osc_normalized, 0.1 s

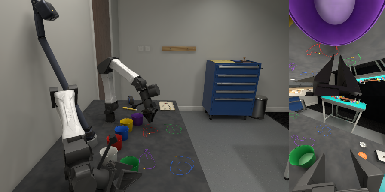R 279 -338 117, 84 31 -45, 47 -83 31, 75. L 336 204 47, 37 -19 -91, 69 71 14, 16. Camera 331 -869 557, -3 95 -31, 100 3 0

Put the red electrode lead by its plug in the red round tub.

[0.000, 0.000, 0.000, 0.000, 0.000, 0.000, -1.00, -0.010, 0.006, -0.059, 0.019, 0.049, 0.002, 0.58]
